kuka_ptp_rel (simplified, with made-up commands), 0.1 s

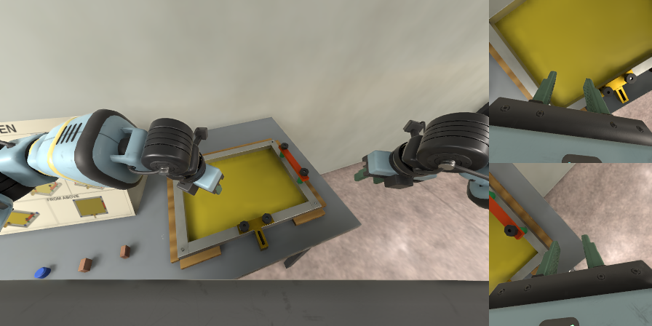R joints 89 73 -64 132 -112 90 66, 432 -339 158, 37 -8 -93, -18 -98 1, 39. L joints 103 37 -82 128 -109 89 64, 417 98 140, 28 -12 -95, -43 -90 -2, 48. Torso joints 455. Base. Head 0 48. Camera 163 0 518, 67 0 -74, 0 -100 0

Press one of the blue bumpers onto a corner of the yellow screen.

R: PTP_REL {A1 -0.02, A2 0.02, A3 -0.01, A4 -0.06, A5 0.00, A6 -0.06, A7 -0.06}
L: PTP_REL {A1 0.01, A2 0.06, A3 0.09, A4 -0.10, A5 0.13, A6 0.05, A7 0.21}
